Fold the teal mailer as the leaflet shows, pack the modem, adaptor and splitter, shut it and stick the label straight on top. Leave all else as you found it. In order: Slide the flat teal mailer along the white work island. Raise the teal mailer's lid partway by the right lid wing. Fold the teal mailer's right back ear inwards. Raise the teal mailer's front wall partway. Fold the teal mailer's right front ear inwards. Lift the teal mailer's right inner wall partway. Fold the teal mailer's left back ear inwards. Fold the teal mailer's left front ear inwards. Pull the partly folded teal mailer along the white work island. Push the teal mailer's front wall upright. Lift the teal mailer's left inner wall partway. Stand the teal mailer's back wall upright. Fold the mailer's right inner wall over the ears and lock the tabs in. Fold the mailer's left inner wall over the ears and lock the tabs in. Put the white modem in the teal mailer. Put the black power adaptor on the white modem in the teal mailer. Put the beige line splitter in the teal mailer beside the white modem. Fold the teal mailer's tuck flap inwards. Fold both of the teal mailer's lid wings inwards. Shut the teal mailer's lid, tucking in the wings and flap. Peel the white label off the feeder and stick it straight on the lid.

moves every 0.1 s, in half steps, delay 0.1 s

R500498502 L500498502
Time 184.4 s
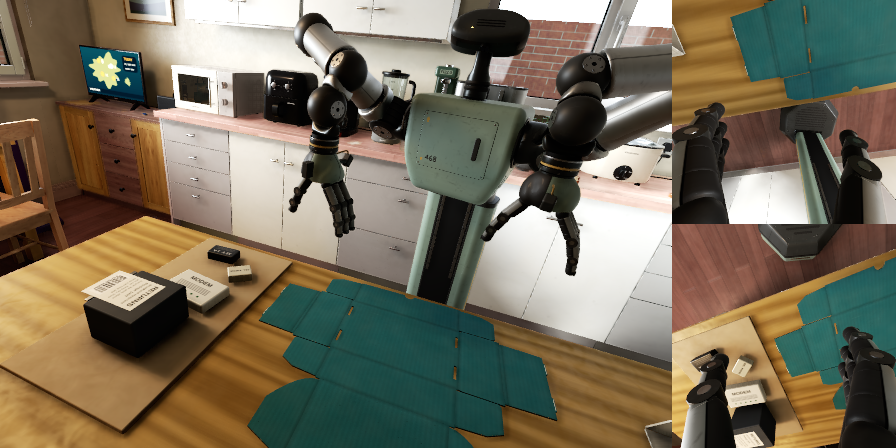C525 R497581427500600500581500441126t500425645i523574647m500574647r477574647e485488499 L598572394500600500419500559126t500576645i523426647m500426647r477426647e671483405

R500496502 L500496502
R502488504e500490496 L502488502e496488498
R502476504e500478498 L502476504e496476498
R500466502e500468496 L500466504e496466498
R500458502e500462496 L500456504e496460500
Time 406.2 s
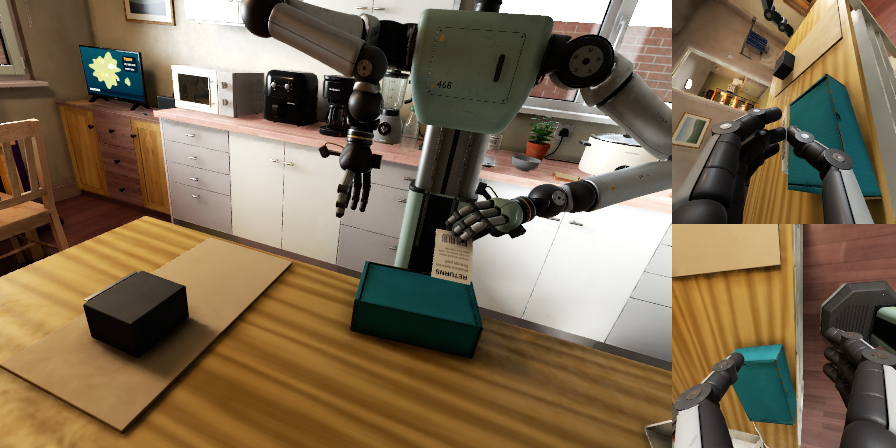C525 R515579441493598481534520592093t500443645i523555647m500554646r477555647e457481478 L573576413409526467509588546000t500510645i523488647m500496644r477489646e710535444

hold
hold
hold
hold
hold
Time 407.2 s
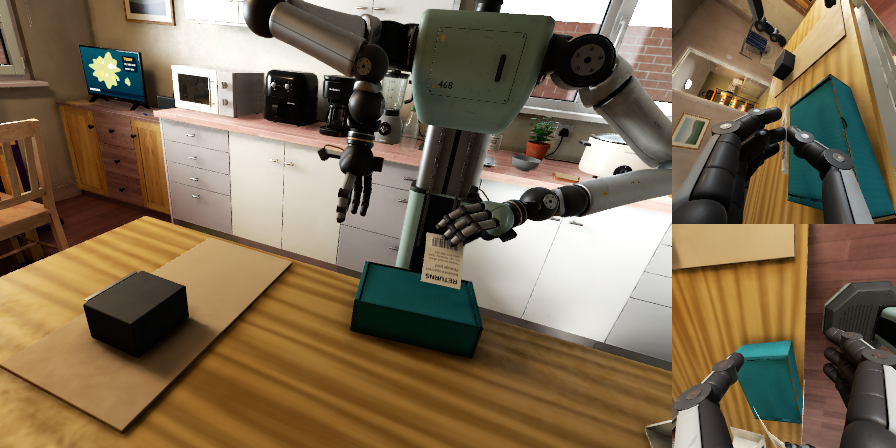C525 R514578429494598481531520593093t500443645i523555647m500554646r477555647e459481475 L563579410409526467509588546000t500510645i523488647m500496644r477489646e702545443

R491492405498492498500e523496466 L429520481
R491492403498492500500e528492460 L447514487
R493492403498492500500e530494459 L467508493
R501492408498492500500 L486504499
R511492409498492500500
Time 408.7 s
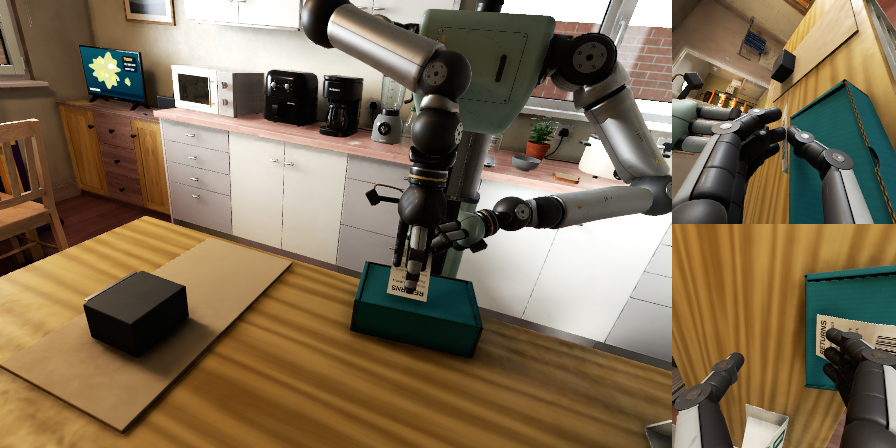C525 R540580376497598479521521595093t500443645i523555647m500554646r477555647e495483441 L550583406409527468510588546000t500510645i523488647m500496644r477489646e691553440

hold
hold
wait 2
L498498504
R498498504 L496500504
hold
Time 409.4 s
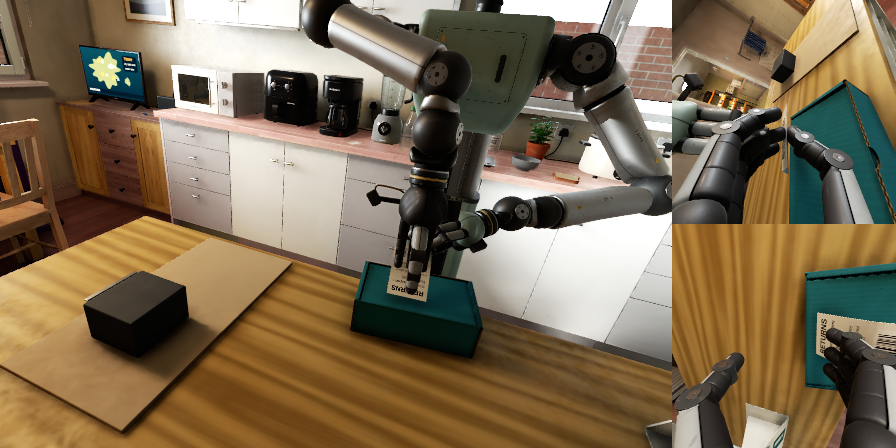C525 R540580376497598479521521595093t500443645i523555647m500554646r477555647e495483441 L550583406409526468510588546000t500510645i523488647m500496644r477489646e690554441

hold
hold
R502504504 L502506502
R503512506 L504516500500498500500
R505520507 L504524500
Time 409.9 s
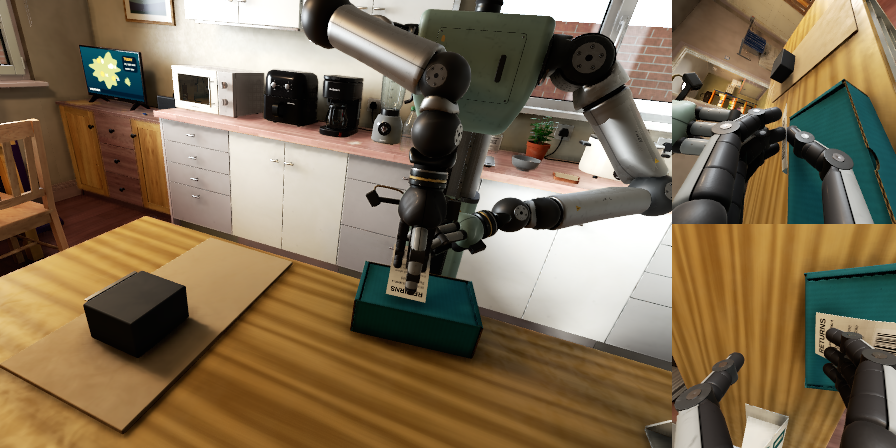C525 R540582377497598479521521595093t500443645i523555647m500554646r477555647e495484441 L550585406409527468509588546000t500510645i523488647m500496644r477489646e690554441

R505526507500500502500 L502528502500498500500
R507528507 L501528506
R507528507 L503522510500498500500
R505524507502500502500 L501516510
R503516506 L499510508
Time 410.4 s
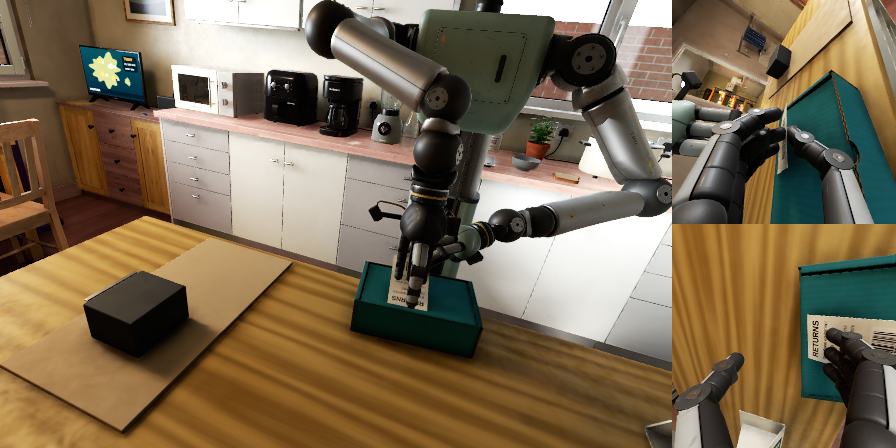C525 R542589378495598480521521596093t500443645i523555647m500554646r477555647e497489440 L551592407410526466509588546000t500510645i523488647m500496644r477489646e690556444

L499506506
hold
hold
L500498502
R500500502
R498508500
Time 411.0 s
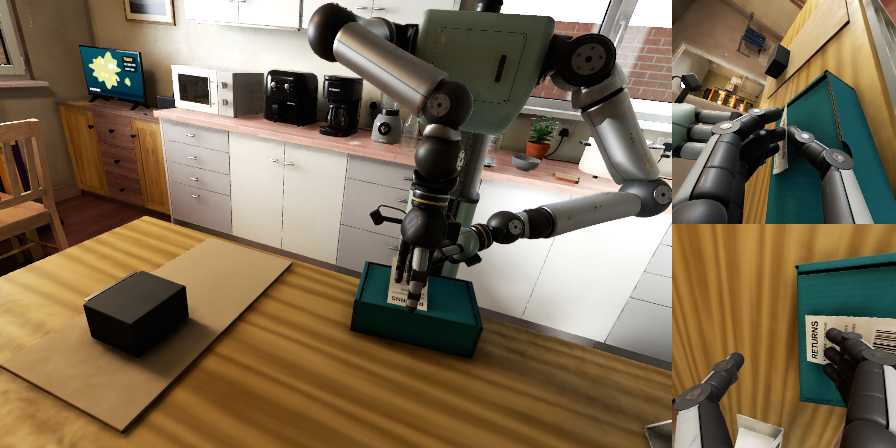C525 R542590378495598480521521596093t500443645i523555647m500554646r477555647e498489440 L551593407410527466509588546000t500510645i523488647m500496644r477489646e689556444

R498518496
R499528494
R499530494 L500500500
R498526498
R500518502 L498500500
